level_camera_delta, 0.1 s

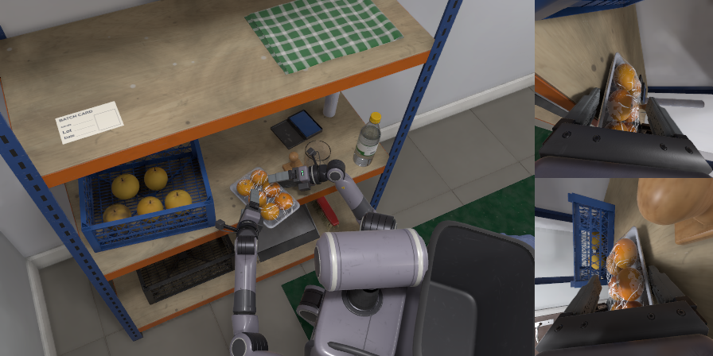R 68 1374 928, -93 38 3, 37 87 33, 83. L -21 1374 841, 3 35 94, 34 -88 32, 81. Camera 1428, 2 82 57, 100 -3 0

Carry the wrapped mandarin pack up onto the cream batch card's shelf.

R490502493497499502497 L504502505500500499499
